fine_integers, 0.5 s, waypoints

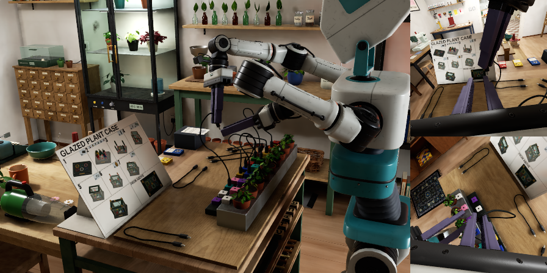R 517 108 285, -11 38 -92, 76 -57 -33, 12. L 471 129 258, 89 16 -42, 14 -99 -6, 24. Base. Camera -57 1386 721, 41 -85 -33, -90 -43 -3
51655,10826,28508,-24720,-11764,-931,1161,47079,12885,25811,-25410,-1374,-16145,2381,0,0,0

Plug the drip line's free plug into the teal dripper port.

44888,857,25293,-20809,-17522,-2779,0,45128,26541,27940,-28340,-1410,-11194,2381,-5,-2,0
